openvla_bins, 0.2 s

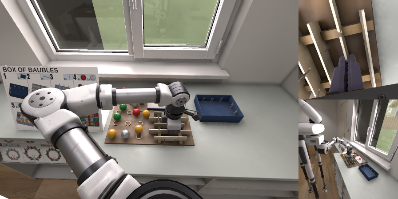R 94 139 598, 0 70 71, -3 71 -70, 2. Base. Head 16 45. Camera 560, 0 -71 -71

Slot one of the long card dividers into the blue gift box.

129 116 117 128 128 128 9 128 128 128 128 128
